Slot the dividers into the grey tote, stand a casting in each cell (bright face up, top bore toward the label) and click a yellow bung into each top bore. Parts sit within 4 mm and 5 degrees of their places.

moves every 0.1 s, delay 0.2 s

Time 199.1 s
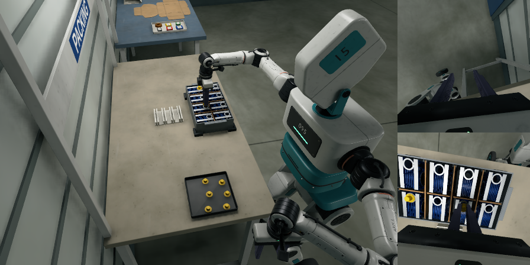C544 R513740547500600500521500402014e584684571 L561731337500600500400500497060e626684305

R501508501
R501508500
R500509500
R500511500
R500514500
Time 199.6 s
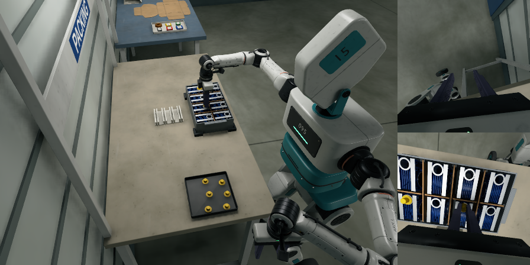C544 R514744547500600500520500402014e585684571 L561731337500600500400500497060e626684305

R500515500
R501513500
R501509500
R501504500
R500500500
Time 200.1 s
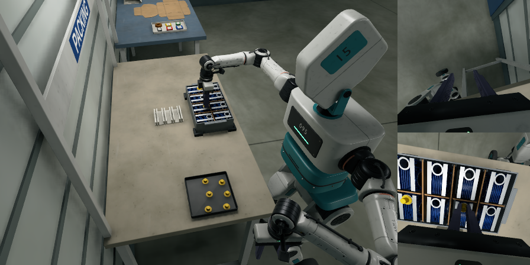C544 R514744547499600500520501402014e585684571 L562731337500600500400500497060e626684305

R500497500
R500496500
hold
hold
hold
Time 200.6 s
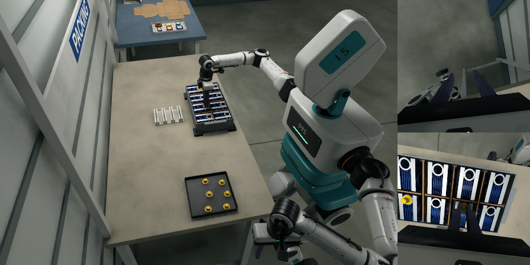C544 R514744547500600500521500402014e585684571 L561731337500600500400500497060e626684305

R500502499
R500504499500500500510
R500503500
hold
hold
hold
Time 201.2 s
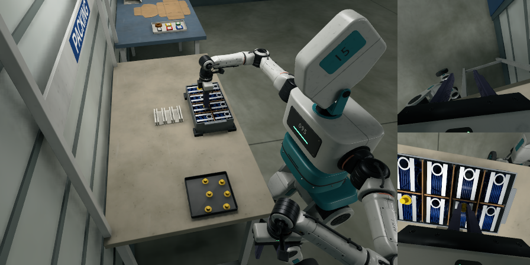C544 R514744547500600500520500402014e585684571 L561731337500600500400500497060e626684305

hold
R500500500
R500493500
R500483500
R501474496
R501472489
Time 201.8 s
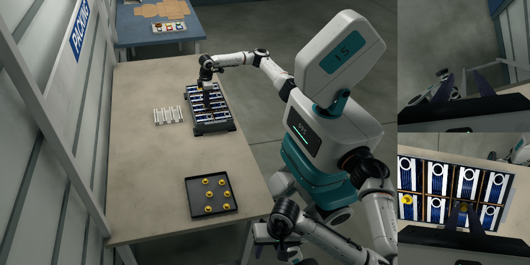C544 R514741547500600500520500402024e584684571 L561731337500600500400500497060e626684305

R501479473
R501488456500501500500
R502494445
R502497439e473485485
R502499437500501500500e470482482
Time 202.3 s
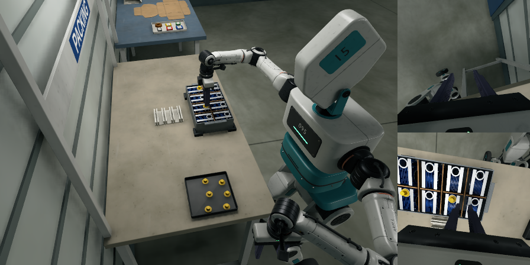C544 R514731529500600500520500402024e576680568 L561731337500600500400500497060e626684305

R502498437
R503499437499501499500
R503500437
R502500437499501500500
R502500437e468484461
